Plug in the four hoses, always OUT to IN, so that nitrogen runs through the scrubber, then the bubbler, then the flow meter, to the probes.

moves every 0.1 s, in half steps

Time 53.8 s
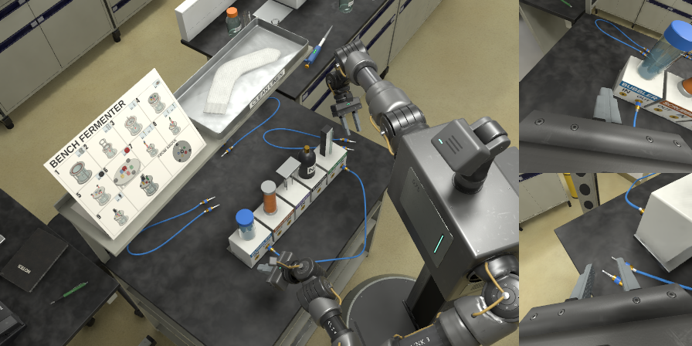C556 R562897564528566431412489454040e552796562 L471874414430562536546500589000e537824324

R480500514504478493500
R475502513504476491500e458528478
R469502511502474490500e462536477
R471502510502474490500e469540474
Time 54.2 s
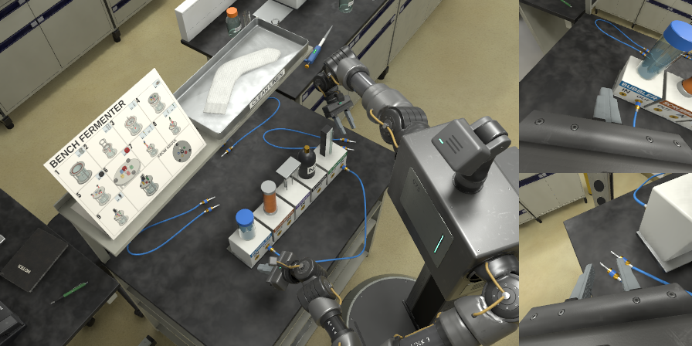C556 R557897567543566438420495440040e544801559 L471874414430562536546500589000e537824324

R476500507502480490500e478532481
R483500504504484493500e487524487
R491500502
hold
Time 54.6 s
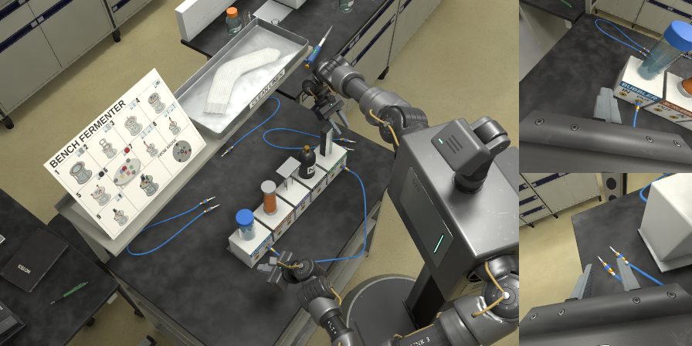C556 R553898568553565445427500431040e540806555 L471874414430562536546500589000e537824324

hold
hold
R503510495
R509524490e510524494
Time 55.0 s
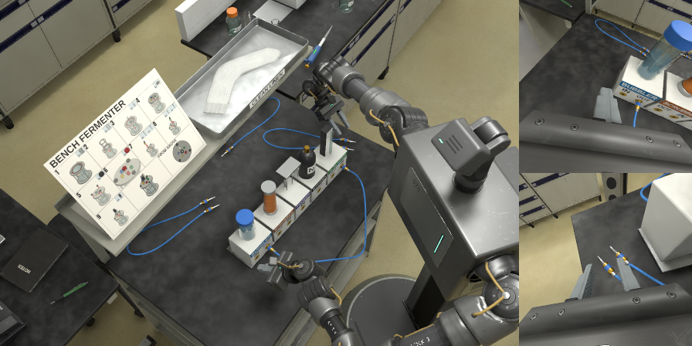C556 R553899568553564444427500431040e540807555 L471874414430562536546500589000e537824324

R512538484498498500500e516540491
R514546485e519546488
R511544488e519544488
R508536492e521538488
